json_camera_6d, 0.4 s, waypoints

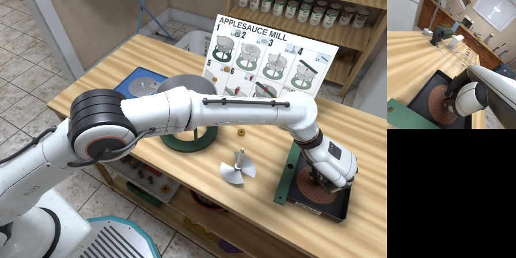R 378 147 740, 8 63 78, 89 30 -34, 8, tips 22 51 177, 34 80 178, 8 81 179, -15 61 80, -31 59 72. Base. Camera 729, -3 -61 -79
{"arm": {"position": [0.378, 0.147, 0.740], "rotation": [0.447, -0.719, 0.533, 0.891, 0.305, -0.337], "gripper": 0.008, "thumb": [0.022, 0.051, 0.177], "index": [0.034, 0.080, 0.178], "middle": [0.008, 0.081, 0.179], "ring": [-0.015, 0.061, 0.080], "little": [-0.031, 0.059, 0.072]}, "base": [0.000, 0.000, 0.000]}

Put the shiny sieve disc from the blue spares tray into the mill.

{"arm": {"position": [0.356, 0.089, 0.688], "rotation": [0.448, -0.718, 0.533, 0.891, 0.304, -0.338], "gripper": 0.030, "thumb": [0.022, 0.041, 0.176], "index": [0.034, 0.092, 0.178], "middle": [0.009, 0.093, 0.178], "ring": [-0.015, 0.058, 0.091], "little": [-0.031, 0.057, 0.077]}, "base": [0.000, 0.000, 0.000]}
